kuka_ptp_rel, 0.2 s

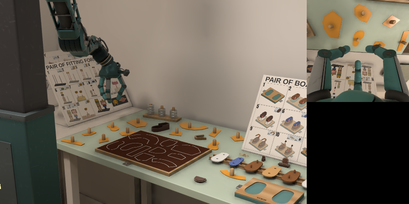R joints -22 29 56 -37 -67 -111, 554 130 898, 0 0 -100, -80 61 0, 46, tips 0 -32 152, 27 16 153, -27 16 153. Torso joints 835. Base. Camera -864 -850 1349, 85 46 -27, 47 -88 -1

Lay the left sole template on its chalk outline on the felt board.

PTP_REL {A1 -0.01, A2 -0.06, A3 0.69, A4 0.16, A5 -0.52, A6 -0.41}
GRIP(46.1)
SET_torso({t1 -11.8})
